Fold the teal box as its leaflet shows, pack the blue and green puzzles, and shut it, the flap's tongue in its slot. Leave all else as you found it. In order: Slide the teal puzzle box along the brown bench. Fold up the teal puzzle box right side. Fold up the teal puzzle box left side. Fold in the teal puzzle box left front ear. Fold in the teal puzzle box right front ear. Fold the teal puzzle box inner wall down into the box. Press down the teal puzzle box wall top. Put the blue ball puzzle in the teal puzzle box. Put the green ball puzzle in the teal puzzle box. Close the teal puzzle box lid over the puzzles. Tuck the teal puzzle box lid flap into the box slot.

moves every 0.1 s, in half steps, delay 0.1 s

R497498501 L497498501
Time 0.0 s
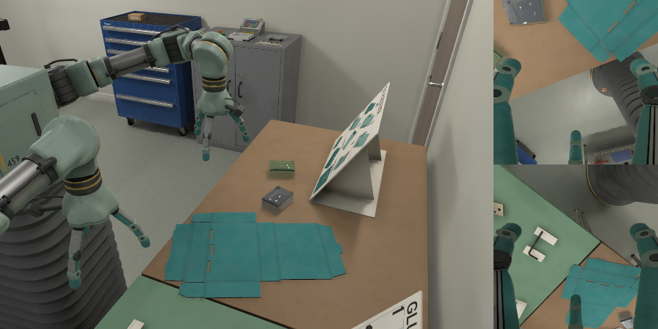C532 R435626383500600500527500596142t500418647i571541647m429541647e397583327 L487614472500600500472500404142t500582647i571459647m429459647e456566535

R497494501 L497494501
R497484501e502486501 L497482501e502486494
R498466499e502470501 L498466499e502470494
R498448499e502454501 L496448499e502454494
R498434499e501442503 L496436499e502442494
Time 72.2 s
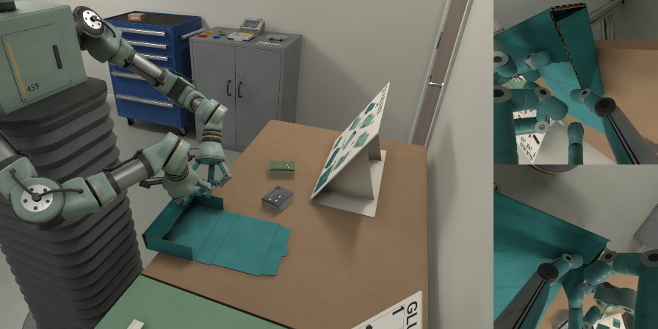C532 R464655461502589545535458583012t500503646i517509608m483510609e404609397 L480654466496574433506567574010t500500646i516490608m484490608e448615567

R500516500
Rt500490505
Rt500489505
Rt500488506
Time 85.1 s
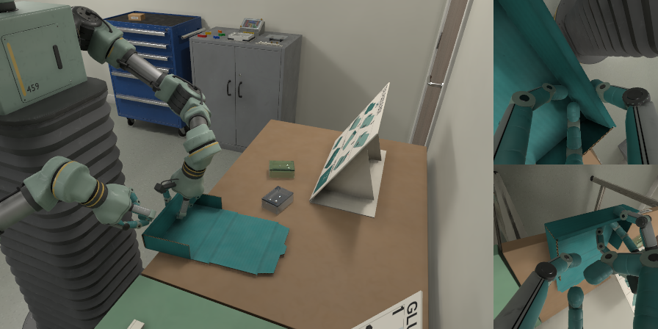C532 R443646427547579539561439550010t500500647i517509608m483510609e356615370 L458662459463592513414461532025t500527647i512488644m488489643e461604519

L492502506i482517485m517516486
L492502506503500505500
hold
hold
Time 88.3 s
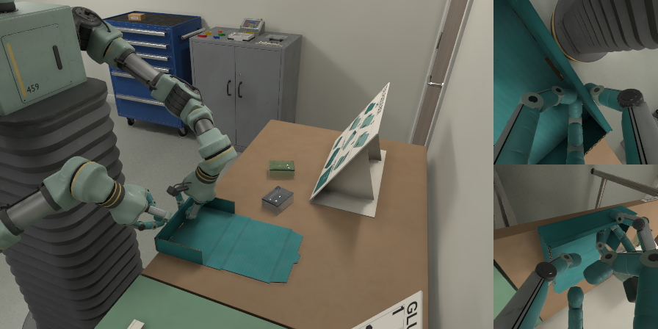C532 R453647427549579537563439548010t500500647i517509608m483510609e364616373 L466662456460590516417457535006t500519646i505496641m495496640e460601511

R523500501500502500500 L530502493500504500500
R515498501e513506513 Lt500484493i490506494m508505495
Re505506510 Li491506494
Lt500485493
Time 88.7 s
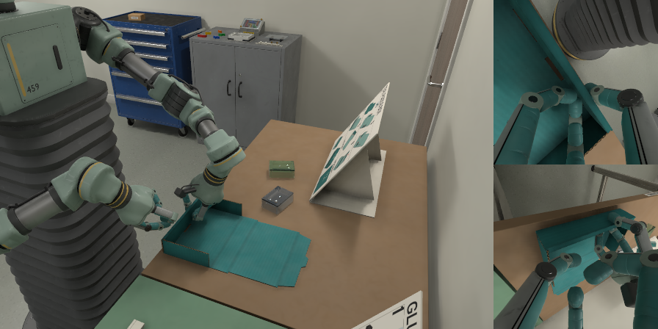C532 R457647427549579537564439547010t500500647i517509608m483510609e367616374 L471662454460590517417457536006t500519646i505496641m495496640e459599505

hold
Lt500486493i492506495m507505496
Li492505495m506504496
R501502504 Lt500487494i493505496m506504497
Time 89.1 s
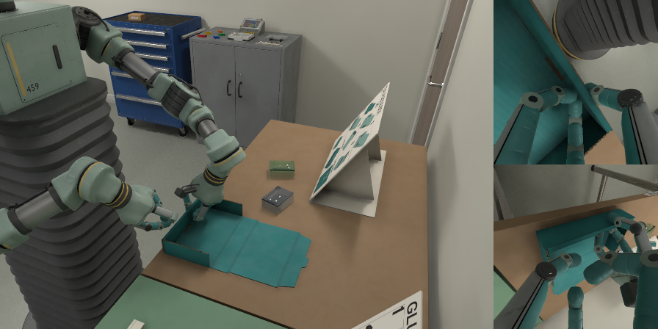C532 R457647427549579537564439547010t500500647i517509608m483510609e367617375 L471662454461590517417457537006t500519646i506496641m495496640e459599505

R502506507
R503510509500498500500 Lt500490496i497503499m502502500
R506510508 Lt500495499i505498503m495498504
R504516508 Lt500499500i510495504m489495505
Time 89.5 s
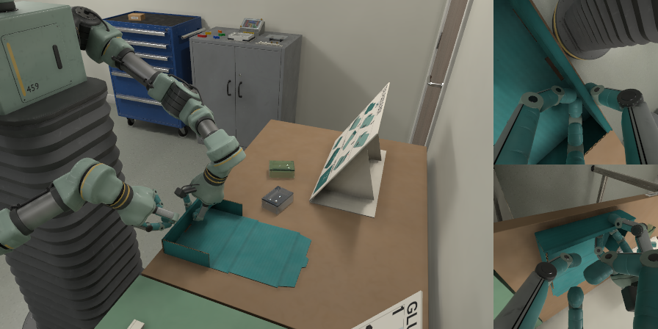C532 R457648428549579537563439547010t500500647i517509608m483510609e367618376 L471662454461590517417457537007t500520646i506495642m494496642e459599505

R501520504 Lt500500501i510495504m489495504
R499524504 Li509496503m490495503
R497522503 Li505498502m495498502
R499522504 Li501500501m499499501
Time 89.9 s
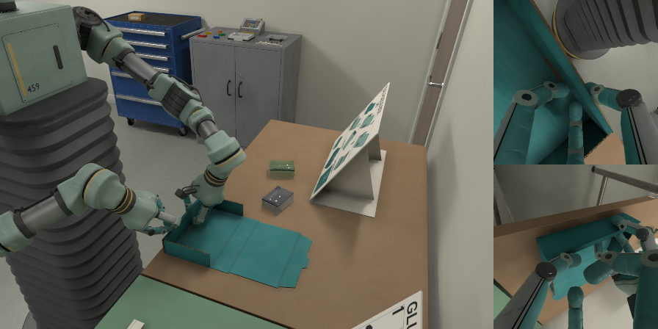C532 R458652428549579537563439547010t500500647i517509608m483510609e367619377 L471663454460590517417457536022t500520647i516490646m484491646e459599505

R499520502
R499522502 Lm501501500
R499524502 Li499501499
R499522502t500494504 L499498502
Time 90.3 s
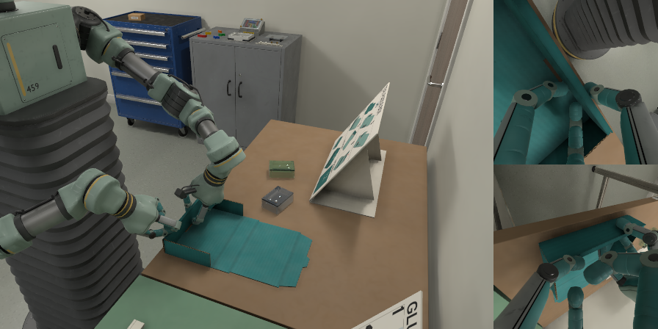C532 R458655428549579538563438547014t500506643i517509608m483510609e366620378 L471662454461590517417457536024t500520647i517490647m482490647e459599505

R499516502t500493505
Rt500490507
Rt500485509
Rt500484509
Rt500482510 Li501501500
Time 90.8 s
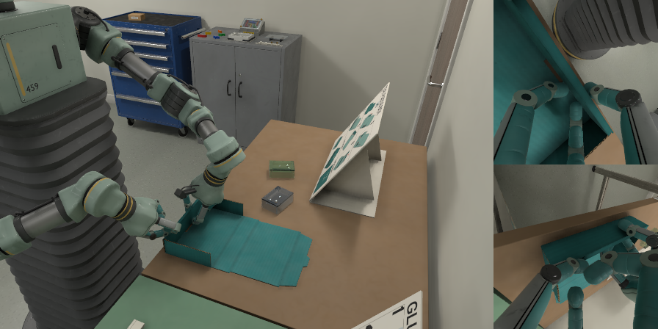C532 R458656428549578538563438547017t500511640i517509608m483510609e365621379 L471662454461590517417457536023t500520647i516490646m483490647e459599505

Rt500481510
Rt500479511
Rt500478511
Rt500480511
Rt500477512
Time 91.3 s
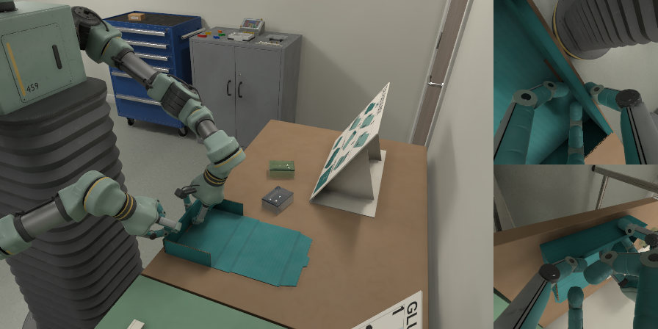C532 R458656428550578538562438547016t500508641i517509608m483510609e365621379 L471662454461590517417457536024t500520647i517490646m483490647e459599504

hold
Rt500476512 L499498504
Rt500475512
Rt500474512
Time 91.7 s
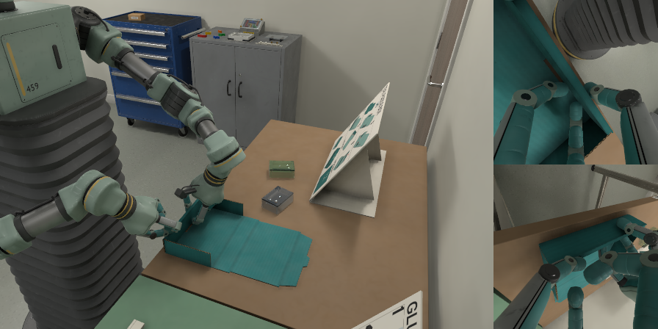C532 R458655428550578538562437547015t500507643i517509608m483510609e365621379 L471662454461590517417457536024t500520647i517490647m483490647e459599504

hold
Rt500473511 Li499501500
Rt500473511
Rt500472511
Rt500471511 Lt500505500i505498500m496497500
Rt500470512 Li506497500
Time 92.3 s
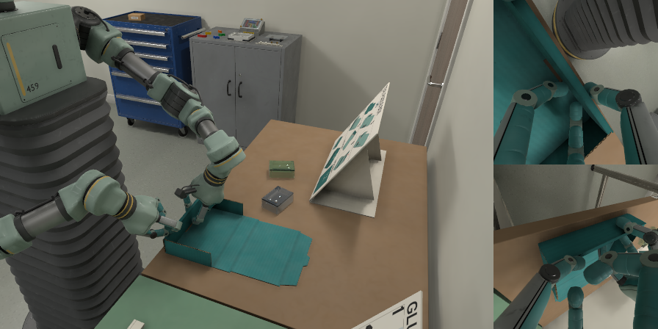C532 R458655428550578538562437547014t500506644i517509608m483510609e365621379 L471662454461590517417457536024t500520647i517490647m483490647e459599505

Rt500468512
Rt500467512 L499496502i502499500
Rt500467512
Rt500466512 Li499500500
Rt500465512
